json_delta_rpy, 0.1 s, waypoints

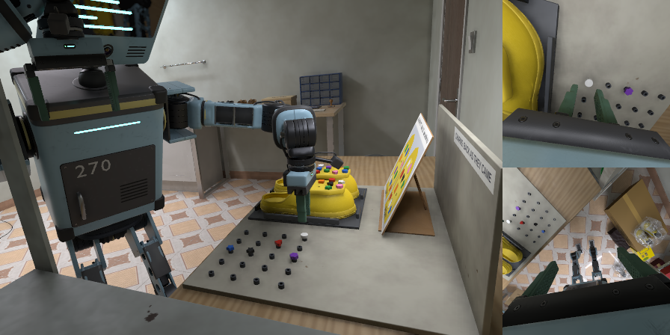R 419 -107 407, 0 0 -100, 0 -100 0, 110. L 553 320 84, 0 -1 -100, 48 -87 1, 32. Base. Camera 1091 -239 440, -77 58 -28, 62 78 -10

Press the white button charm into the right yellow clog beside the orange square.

{"right": {"position": {"x": -0.4, "y": 0.5, "z": 1.0}, "rotation": {"roll": 0.0, "pitch": 0.1, "yaw": 0.0}}, "left": {"position": {"x": 2.6, "y": -6.0, "z": -22.8}, "rotation": {"roll": -0.4, "pitch": 0.0, "yaw": -0.1}}, "base": {"forward": -0.8, "left": 0.3, "turn_left": 0.0}}
